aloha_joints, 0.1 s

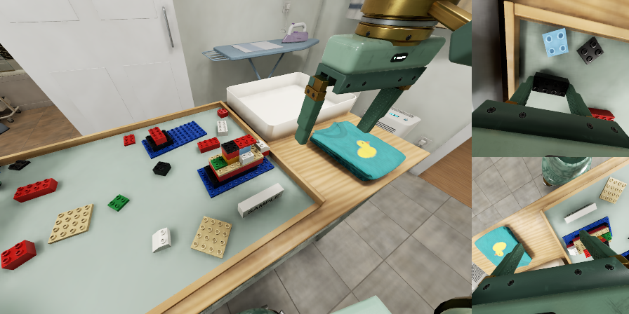R joints 139 55 -82 124 -105 136 -156, 381 -227 200, 0 0 -100, 0 100 0, 110. L joints 90 61 -53 65 124 -136 -117, 570 535 32, 0 -1 -100, 22 -98 1, 62. Torso joints 180. Base. Head -14 46. Camera 219 -20 352, 67 -17 -72, -25 -97 0
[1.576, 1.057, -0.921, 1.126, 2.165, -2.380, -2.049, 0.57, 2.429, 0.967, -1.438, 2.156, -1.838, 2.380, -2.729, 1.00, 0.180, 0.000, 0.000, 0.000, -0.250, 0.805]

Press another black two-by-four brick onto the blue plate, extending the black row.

[1.664, 1.048, -0.968, 1.116, 2.249, -2.473, -1.939, 0.48, 2.430, 0.970, -1.437, 2.158, -1.837, 2.380, -2.730, 1.00, 0.180, 0.000, 0.000, 0.000, -0.250, 0.805]
